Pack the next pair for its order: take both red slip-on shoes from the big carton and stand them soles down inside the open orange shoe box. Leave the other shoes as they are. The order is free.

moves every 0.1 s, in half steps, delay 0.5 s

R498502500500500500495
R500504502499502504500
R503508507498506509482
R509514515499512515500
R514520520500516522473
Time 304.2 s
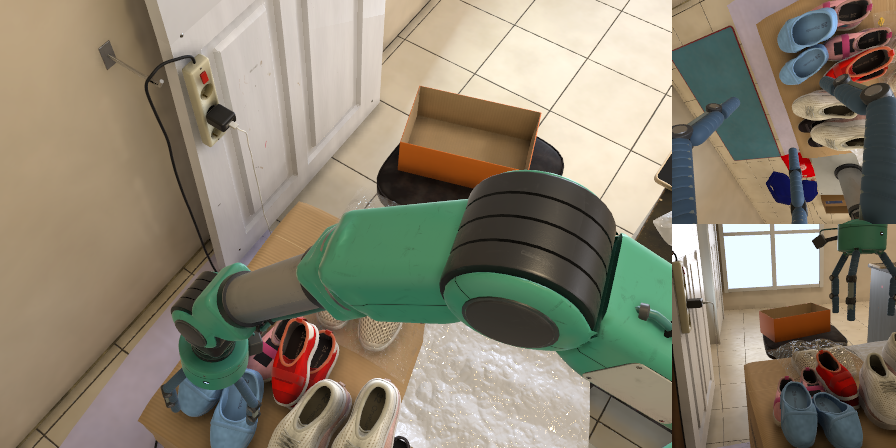C560 R445789333489599492513510599128e533622308

R521524526505520526500
R524526530513524524482
R524526528518522517500
R521520526518518511500
R514518522518514507500
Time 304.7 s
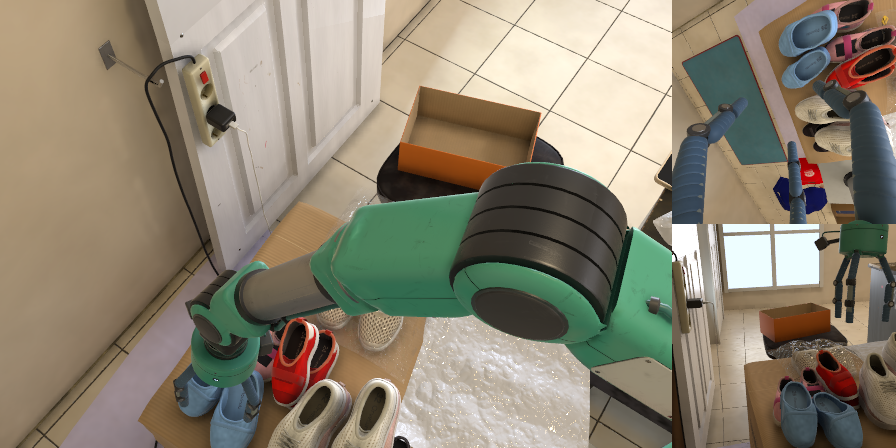C560 R446791336477597492520512597098e537621310

R512514518515512503487
R505510513513508502500
R503510507510506500500
R509512504508504498500
R509512506507504497500
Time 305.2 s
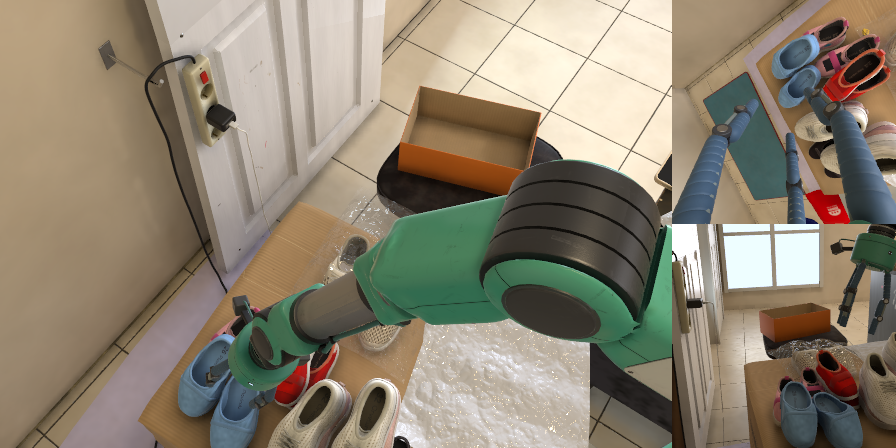C560 R452797343463592511536503593080e540620309

R505508507506504499500
R503508507506504499500
R505506507508504498500
R503508507508504498500
R505510507508504498488
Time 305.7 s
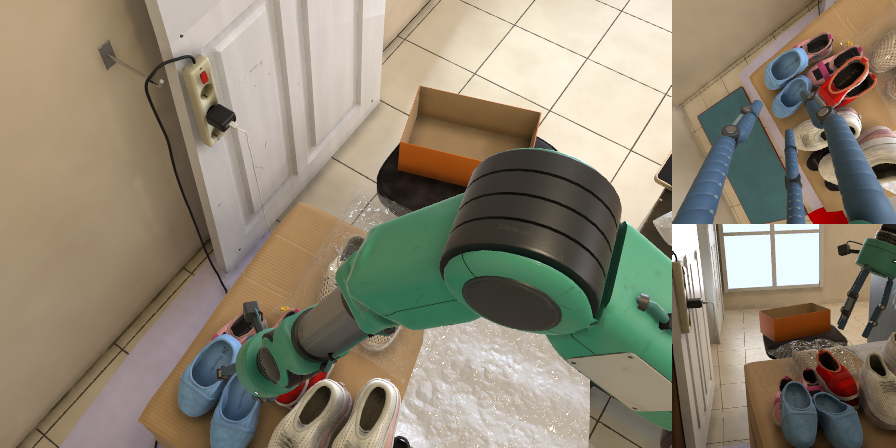C560 R454799345464591521541495591067e532617309

R508510511509506496500
R511512514515510491500
R516516517518512486479
R518520519519514484500
R523526526521518480488
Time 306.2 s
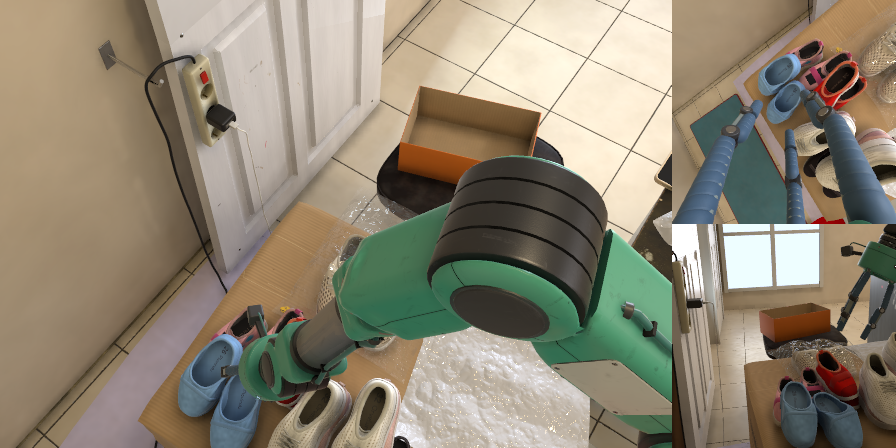C560 R456801347466590528545489589067e530618308

R526530528522520477500
R527534525522520475500
R528536527521520474500
R528540527519522472500
R530542527515524473500
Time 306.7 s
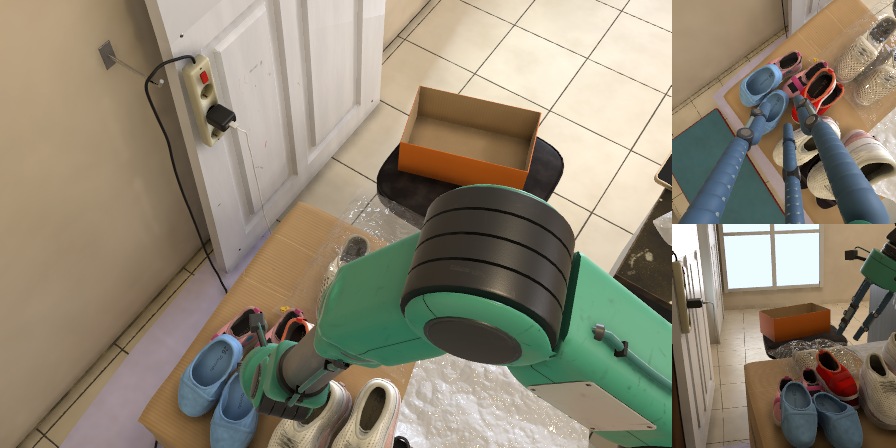C560 R461805352481587546552469580032e523624304

R530544527513524473500
R525540524512520477500
R520536521508518480500
R515526515503514485500
R510518508500510492500
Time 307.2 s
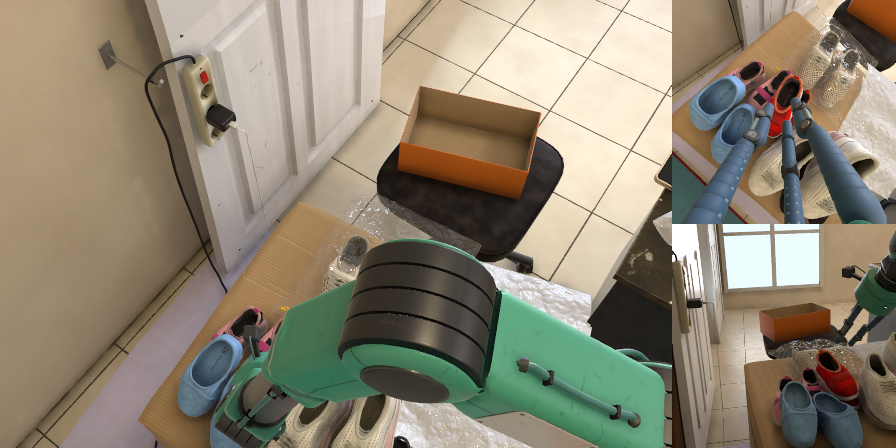C560 R469814360512578561556444561032e510640302

R505510503501504496500
hold
R498502502
hold
hold
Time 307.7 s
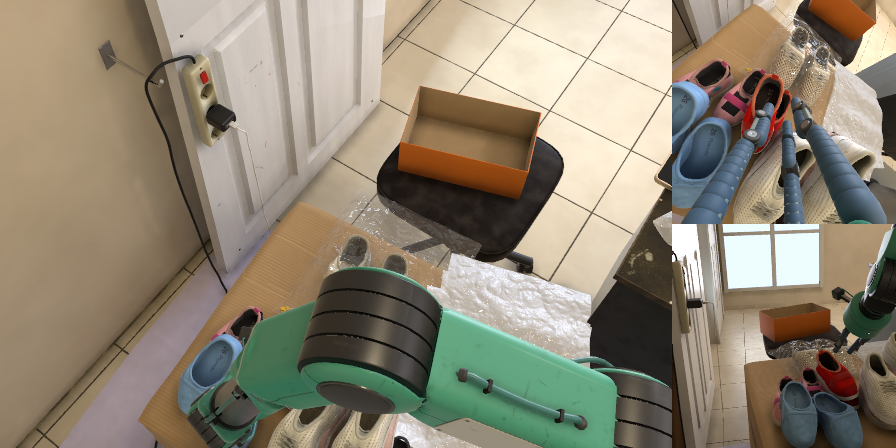C560 R474822364534571561554432549032e503656305

hold
hold
R498504502
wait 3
R501516506
R506532511502500502500
